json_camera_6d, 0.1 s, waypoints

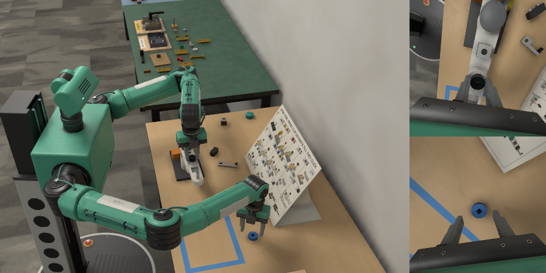R 171 338 1692, 1 80 60, 95 18 -26, 60. L -50 79 1840, 1 79 61, 96 -17 20, 28. Base. Camera 1325, -1 -80 -60
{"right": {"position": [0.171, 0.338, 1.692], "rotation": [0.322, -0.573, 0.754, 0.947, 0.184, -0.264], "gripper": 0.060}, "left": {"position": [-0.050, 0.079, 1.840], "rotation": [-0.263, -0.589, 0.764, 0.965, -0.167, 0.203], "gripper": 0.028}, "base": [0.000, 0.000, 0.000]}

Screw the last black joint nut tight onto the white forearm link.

{"right": {"position": [0.171, 0.337, 1.693], "rotation": [0.325, -0.573, 0.752, 0.946, 0.186, -0.267], "gripper": 0.060}, "left": {"position": [-0.049, 0.079, 1.839], "rotation": [-0.268, -0.591, 0.761, 0.963, -0.169, 0.208], "gripper": 0.038}, "base": [0.000, 0.000, 0.000]}
